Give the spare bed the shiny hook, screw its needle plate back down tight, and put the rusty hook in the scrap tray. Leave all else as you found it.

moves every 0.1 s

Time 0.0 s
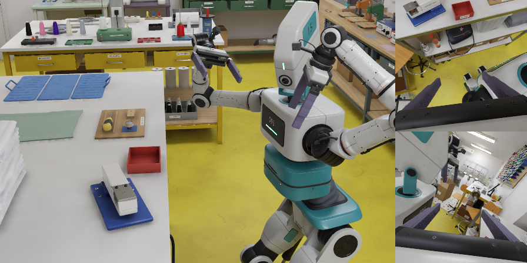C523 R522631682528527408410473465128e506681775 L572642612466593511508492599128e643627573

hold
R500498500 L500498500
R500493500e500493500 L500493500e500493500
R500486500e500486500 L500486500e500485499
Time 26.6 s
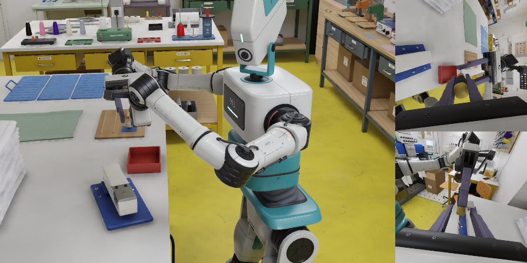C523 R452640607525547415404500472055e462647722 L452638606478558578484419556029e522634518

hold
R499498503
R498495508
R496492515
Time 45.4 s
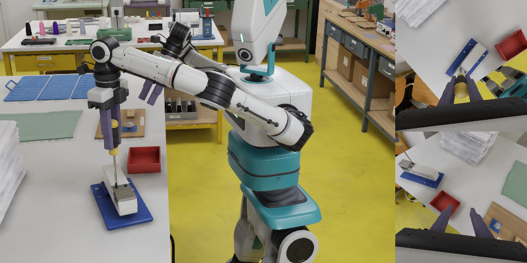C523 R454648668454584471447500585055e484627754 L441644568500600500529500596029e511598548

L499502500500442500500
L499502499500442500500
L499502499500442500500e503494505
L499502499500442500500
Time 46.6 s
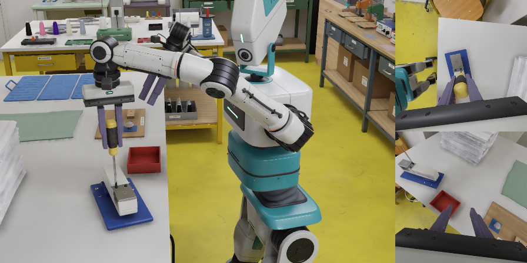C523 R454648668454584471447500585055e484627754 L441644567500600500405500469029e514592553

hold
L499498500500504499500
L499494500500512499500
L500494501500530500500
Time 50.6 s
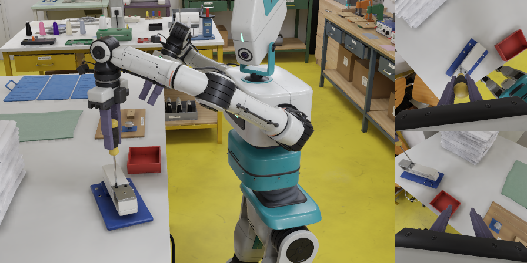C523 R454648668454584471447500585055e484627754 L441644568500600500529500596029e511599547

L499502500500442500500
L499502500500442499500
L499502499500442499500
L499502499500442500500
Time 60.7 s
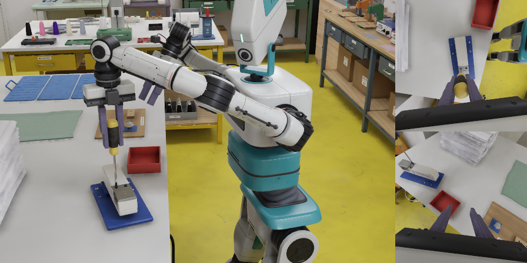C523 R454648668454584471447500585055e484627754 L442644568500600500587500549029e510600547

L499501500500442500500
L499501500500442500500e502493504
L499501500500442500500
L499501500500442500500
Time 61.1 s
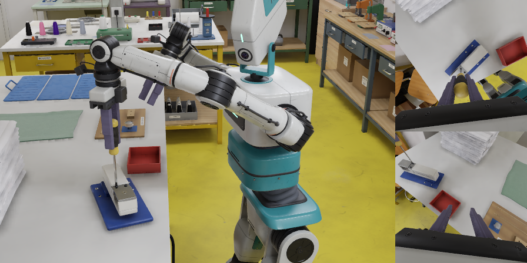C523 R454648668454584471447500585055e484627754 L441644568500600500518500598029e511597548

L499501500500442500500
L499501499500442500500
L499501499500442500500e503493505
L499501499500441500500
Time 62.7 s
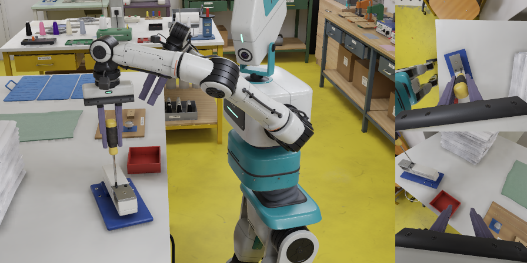C523 R454648668454584471447500585055e484627754 L441644567500600500403500477029e514592553

L500493501500525500500
L499497501500546500500
L499499500500556500500
L499500500500557500500
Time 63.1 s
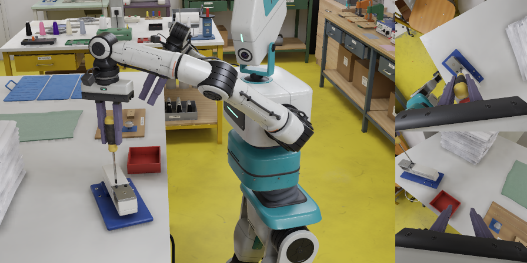C523 R454648668454584471447500585055e484627754 L441642567500600500406500534029e512593552

L500500501500557500500
L501500501500557500500e499503497
L501499501500557501500
L501499501500557501500
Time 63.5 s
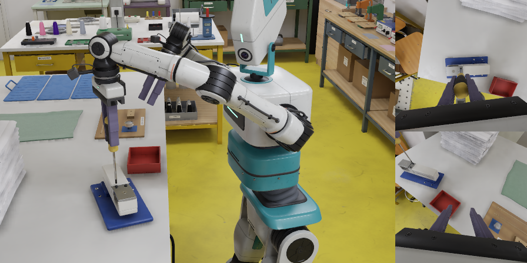C523 R454648668454584471447500585055e484627754 L441642568500600500454500589029e512595551

L501500500500557500500
L500500500500557500500
L500500500500557500500
L501500500499557500500e499503499
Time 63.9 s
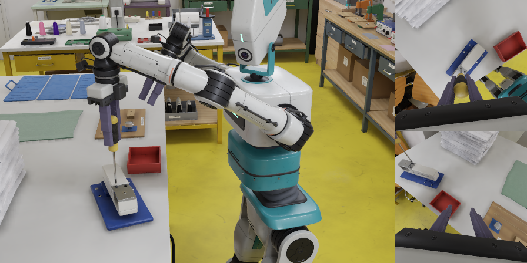C523 R454648668454584471447500585055e484627754 L441642568500600500538500593029e510598549

L501500500500558500500
L501499500500558500500
L501500499500557500500
L501500499499557500500
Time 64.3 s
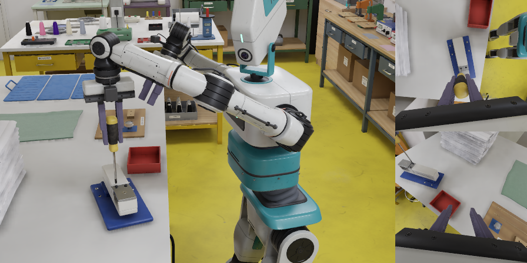C523 R454648668454584471447500585055e484627754 L442642568500600500598500521029e510600548

L501500500500557500500
L500500500500557500500e499502499
L500500499499557500500
L500499499499557500500
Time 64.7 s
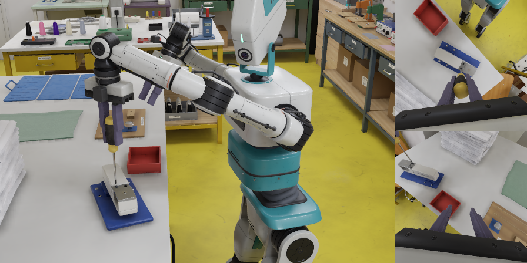C523 R454648668454584471447500585055e484627754 L442642567500600500579500439029e509601547

L500500499500558500500
L502500500500554500500
L512500504500533500500e508498490
L521500508499512500500e516490486
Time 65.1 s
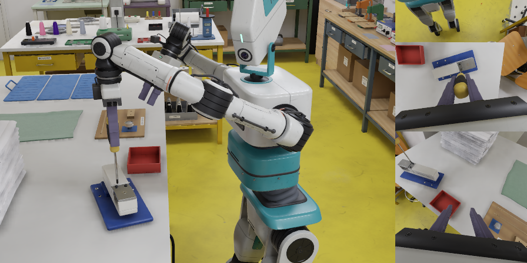C523 R454648668454584471447500585055e484627754 L444642568500600500520500402029e510602545

L517502507e513493488
L507506503e505499494
L500509500501499499500
L499508500501495499500
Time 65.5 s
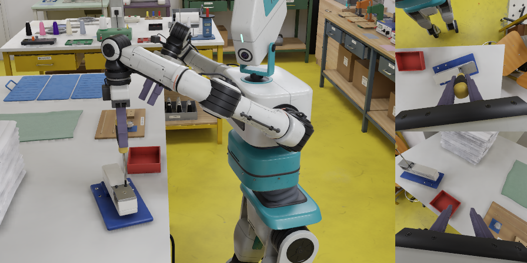C523 R454648668454584471447500585055e484627754 L448644569500600499518499402029e513601541

L500504501501476500500
L501501501500454500500
L500501501500444500500
L500501501500442499500e504492504
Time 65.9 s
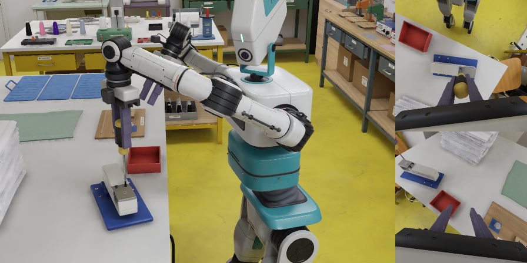C523 R454648668454584471447500585055e484627754 L448645570500600500569500427029e514600541

L500501501500442499500
L500501501500442500500
L500501501500442500500
L500502500501441500500e504492504
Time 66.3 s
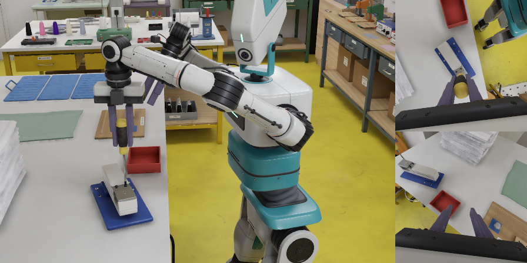C523 R454648668454584471447500585055e484627754 L448645570500600499600500495029e515597543

L499501500501441500500
L499502501500442499500
L499502501500442499500e503491507
L499502500500442500500
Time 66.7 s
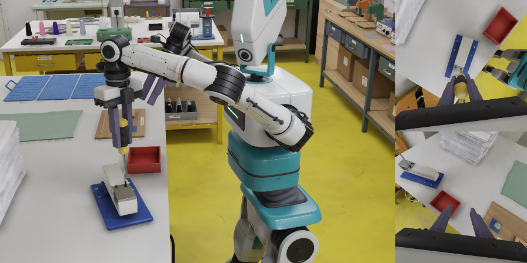C523 R454648668454584471447500585055e484627754 L448645570500600499558500581029e517593545

L499502500501442500500
L499502500501442500500
L499502500501442500500
L499502500500442500500
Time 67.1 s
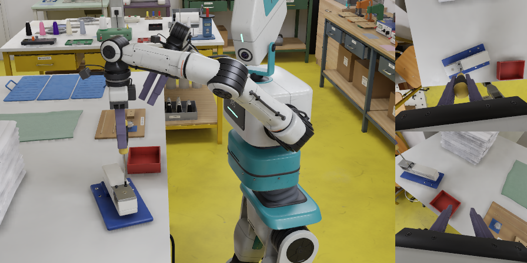C523 R454648668454584471447500585055e484627754 L448645570500600500475500597029e518590548

L499502500500442499500
L499502499501441499500
L500502499501441500500e502499501
L500502500500442500500
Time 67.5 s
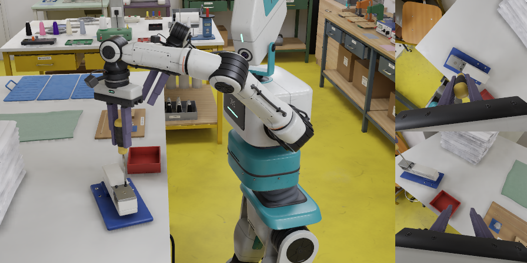C523 R454648668454584471447500585055e484627754 L447645570500600500409500542029e519588550

L500502500500442500500e500501498
L500502500500446500500
L500502499501466500500
hold
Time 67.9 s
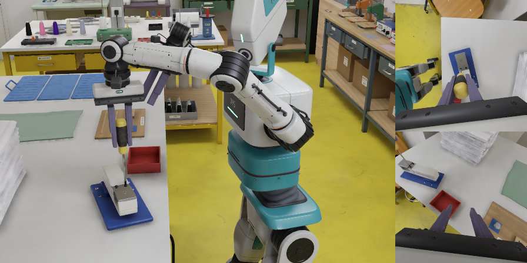C523 R454648668454584471447500585055e484627754 L448645569500600499403500474029e520587550

hold
hold
L500498500500504500500
L500494500500511500500
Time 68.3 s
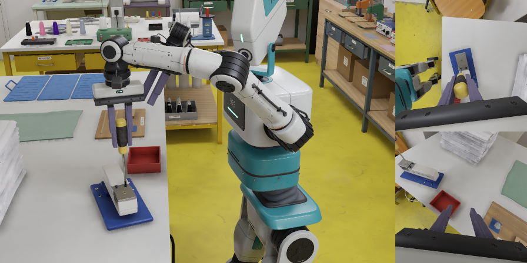C523 R454648668454584471447500585055e484627754 L448644569500600500403500474029e520587550

L500494500500530500500
L500497501500548500500
L499499501500556500500
L499500501500557500500
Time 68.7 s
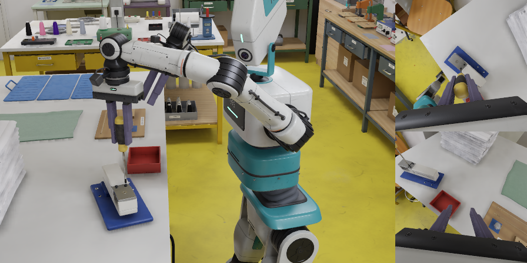C523 R454648668454584471447500585055e484627754 L447643570500600500410500543029e518590548

L500500500500557500500
L500500500500557501500
L500499501500557501500e498505495
L501500501500557500500
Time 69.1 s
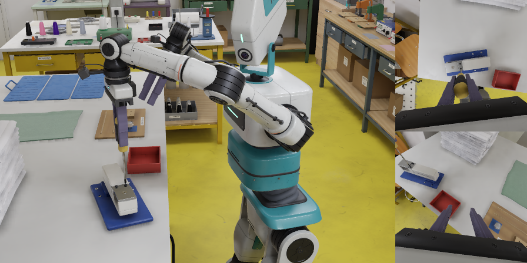C523 R454648668454584471447500585055e484627754 L448643570500600500474500596028e517593545

L501500501500557500500
L501500500500558500500
L501500500500558500500
L501500500500557500500e498505498
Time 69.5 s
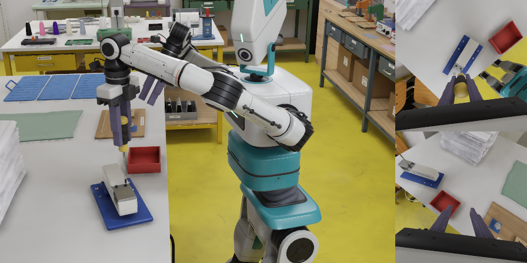C523 R454648668454584471447500585055e484627754 L448643570500600500557500582028e515597543

L501500500499557500500
L501499500500557500500
L501500500500557500500
L501500499500557500500
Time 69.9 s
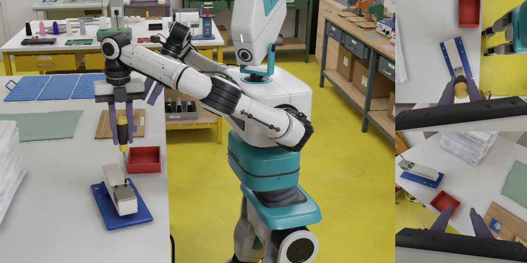C523 R454648668454584471447500585055e484627754 L448643570500600500599500511028e514600542

L500500499500558500500e500502499
L500500499500558500500e502497501
L500499500499557500500
L500500500499557500500e500500500
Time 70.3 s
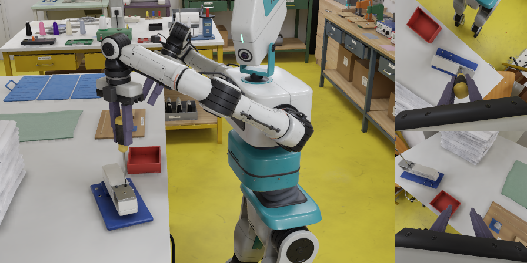C523 R454648668454584471447500585055e484627754 L448643570500600500573500431028e514600542

L500500499500558500500e501498500
L500500499500554500500
L500504500500533500500
L500507500500508500500
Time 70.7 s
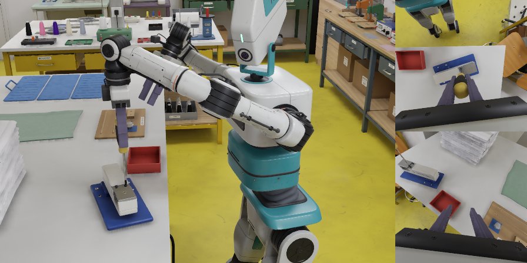C523 R454648668454584471447500585055e484627754 L448644570500600500519500402029e513601541

L500505500500478500500
L501502500500454500500
L500502501500443500500e504492503
L500502501500441500500
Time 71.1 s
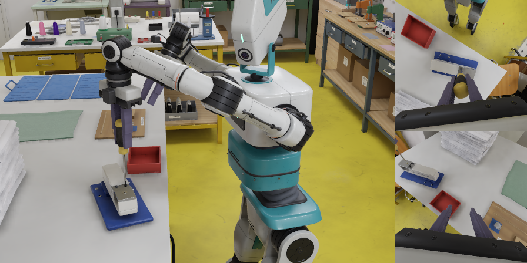C523 R454648668454584471447500585055e484627754 L448645570500600500577500436029e515600541

L500502501500442499500
L500502500500442499500
L500502500500442500500e504492504
L500502501500442500500
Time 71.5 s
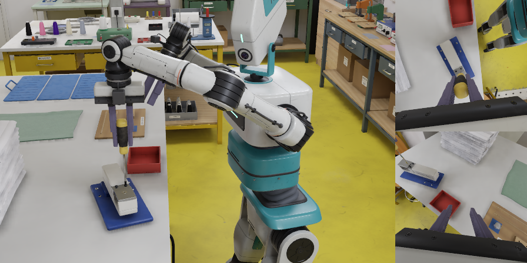C523 R454648668454584471447500585055e484627754 L448645570500600500600500507029e516596543

L499502501500442499500
L499502500500441499500e503491507
L499502500500441499500
L500502500500442500500
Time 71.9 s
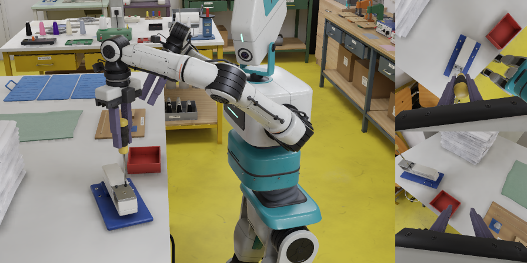C523 R454648668454584471447500585055e484627754 L448645570500600500549500587029e517593545

L500502500500442500500
L499502500501442499500
L499502500501442499500
L500502500500442499500
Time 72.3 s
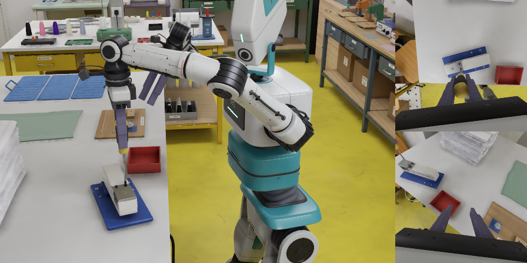C523 R454648668454584471447500585055e484627754 L448645570500600500475500597029e518590547

L500502500500442500500
L500502499500442500500
L500502499500442499500e501498504
L500502499500441499500e499501500
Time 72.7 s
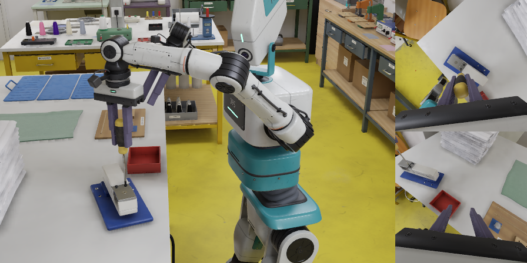C523 R454648668454584471447500585055e484627754 L448645570500600500409500542029e520588550

L500502499500441499500e499502499
L501502499501446500500
L500502500500467500500e500501499
L500502500500488499500
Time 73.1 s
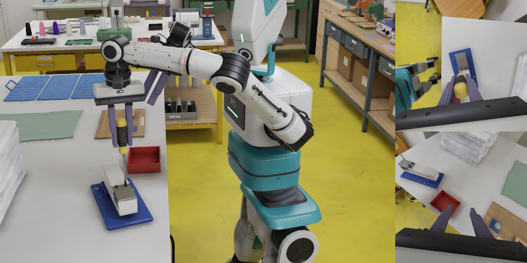C523 R454648668454584471447500585055e484627754 L448645569499600500404499472029e520588549

hold
hold
L500498500500505500500
L500494501500512500500
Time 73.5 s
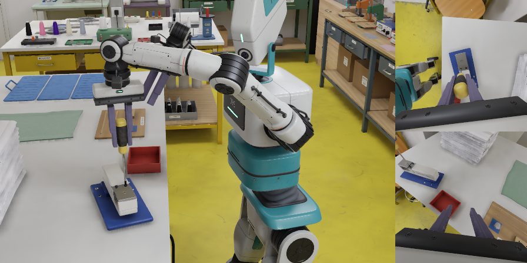C523 R454648668454584471447500585055e484627754 L448644569500600500403500474029e519588549

L500494501500530500500
L500497501500548500500
L499499500500555500500
L499500500500557500500
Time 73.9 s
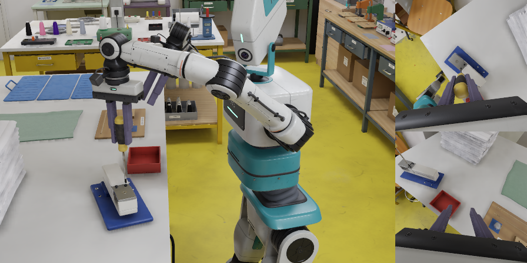C523 R454648668454584471447500585055e484627754 L447643570501600500409500542028e518591548

L500500501500557501500e498506495
L500500501500557501500
L501499501500557500500
L501500500500557500500
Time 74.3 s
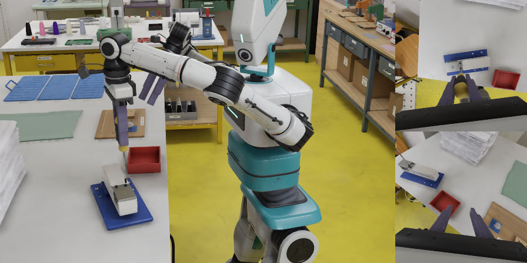C523 R454648668454584471447500585055e484627754 L448643570500600500473500596028e516594545

L500500500500557500500
L500500500500558500500e498505497
L501500501500558500500
L502500501500557501500
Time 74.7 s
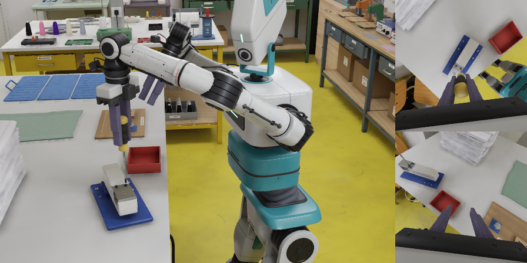C523 R454648668454584471447500585055e484627754 L448643570500600500547500588028e515597544

L501500500500557501500
L501500499500557500500
L501500499499557499500
L500500500499558500500e499502500
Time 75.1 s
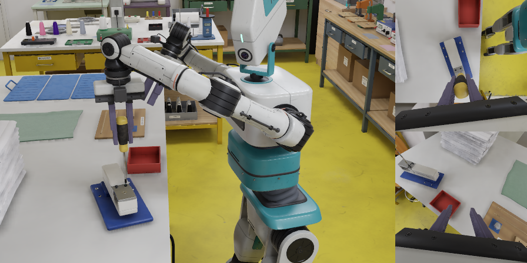C523 R454648668454584471447500585055e484627754 L448643570500600500599500511028e513600542

L500500500500558500500e502497501
L501499499500557500500
L500499499500557500500e500501500
L500500499499558500500e501498501
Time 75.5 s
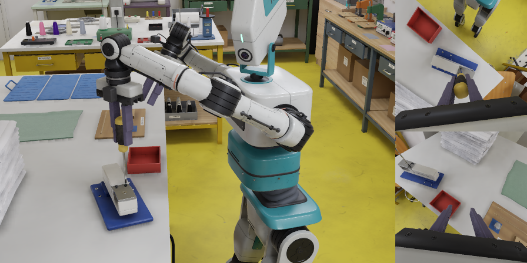C523 R454648668454584471447500585055e484627754 L448643570500600500572500431028e514600541

L500500500499558500500
L500501500500553500500
L500504499500533500500
L500507499500508500500
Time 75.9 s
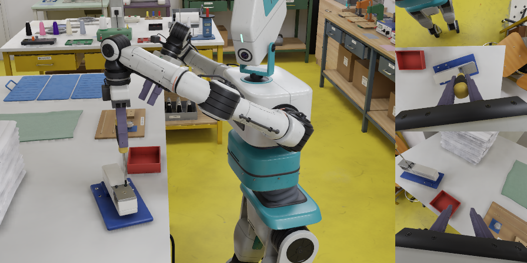C523 R454648668454584471447500585055e484627754 L448644569500600500519500402029e513602541

L500505500500478500500e503497499
L501502500500454500500e504492502
L500502501500443499500
L500501501500442499500
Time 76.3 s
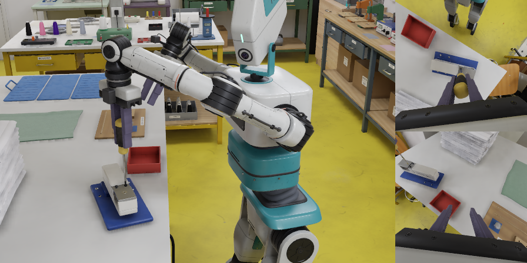C523 R454648668454584471447500585055e484627754 L448645570500600500569500427029e514600541

L500501501500442499500
L500501501500441500500e504492503
L500501501500441500500
L500502501500442499500
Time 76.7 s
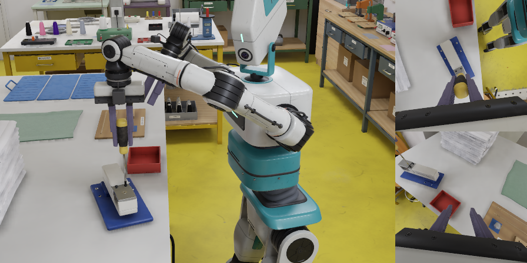C523 R454648668454584471447500585055e484627754 L448645570500600500598501518029e516597542

L499502500500442499500e505492506
L500502500501442500500
L500502500500442500500
L499502500500442499500
